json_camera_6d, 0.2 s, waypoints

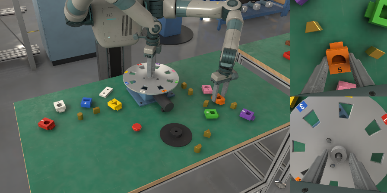R 32 -133 1408, -2 79 61, 32 -58 75, 51. L 398 8 1431, -3 79 61, -90 25 -36, 47. Base. Camera 1717, 2 -79 -61
{"right": {"position": [0.032, -0.133, 1.408], "rotation": [-0.948, -0.209, 0.239, 0.317, -0.576, 0.753], "gripper": 0.051}, "left": {"position": [0.398, 0.008, 1.431], "rotation": [0.439, 0.560, -0.703, -0.898, 0.251, -0.360], "gripper": 0.047}, "base": [0.000, 0.000, 0.000]}

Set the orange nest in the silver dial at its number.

{"right": {"position": [0.023, -0.163, 1.381], "rotation": [-0.962, -0.185, 0.200, 0.272, -0.584, 0.765], "gripper": 0.051}, "left": {"position": [0.397, 0.008, 1.431], "rotation": [0.439, 0.561, -0.702, -0.898, 0.251, -0.362], "gripper": 0.013}, "base": [0.000, 0.000, -0.001]}
